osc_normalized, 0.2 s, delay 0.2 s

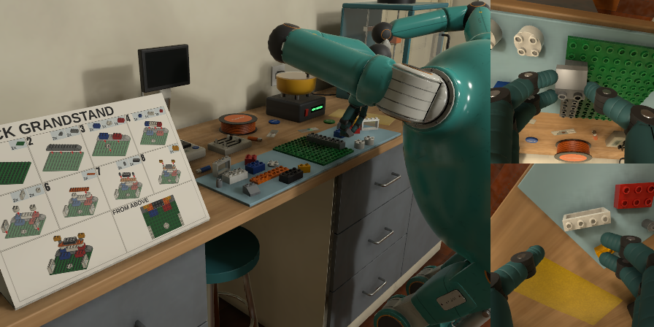R 442 -310 101, 0 0 -100, 66 75 0, 57, tips 0 -38 146, 12 37 146, -12 36 147. L 381 -35 80, 32 2 -95, -8 100 -1, 25, tips 0 20 145, 12 -23 146, -12 -23 146. Base. Camera -320 1129 494, 65 -67 -37, -72 -70 0

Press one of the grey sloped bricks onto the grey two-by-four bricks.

[0.000, 0.000, 0.000, 0.000, 0.000, 0.000, 0.08, 0.000, 0.000, 0.000, 0.000, 0.000, 0.000, 0.000, 0.000, 0.000, -0.006, 0.003, -0.008, 0.000, 0.000, 0.000, 0.83, 0.000, 0.000, 0.000, 0.000, 0.000, 0.000, 0.000, 0.000, 0.000, 0.000, 0.000, 0.000]
